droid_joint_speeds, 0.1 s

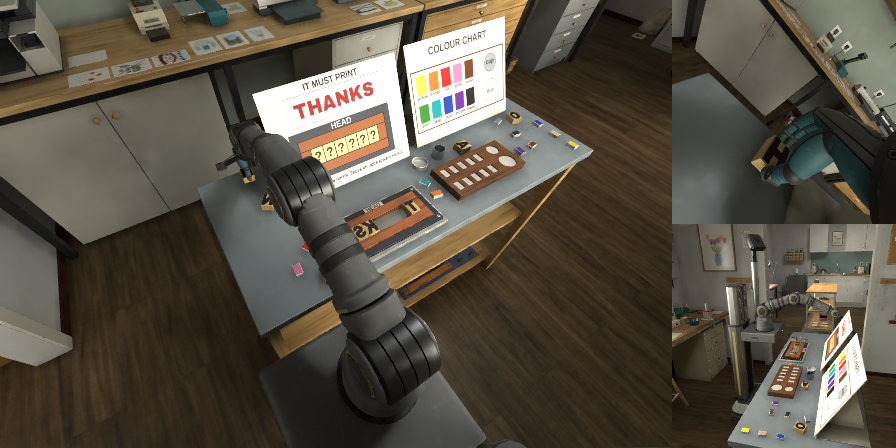R joints -2 61 -2 54 -1 28 4, 708 17 37, 1 0 -100, 100 -4 1, 39, tips 13 10 105, 17 61 105, 3 61 105. Torso joints 522. Base. Camera 4 122 665, 51 -30 -80, -50 -86 0

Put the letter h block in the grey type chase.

[-0.04, -1.02, -0.02, 1.44, -0.01, -0.41, 0.00, 0.71, 0.000, 0.000, 0.000, 0.001, -0.011, -0.007, 0.000, 0.000, 0.000, -0.001, 0.000, 0.000, 0.00]
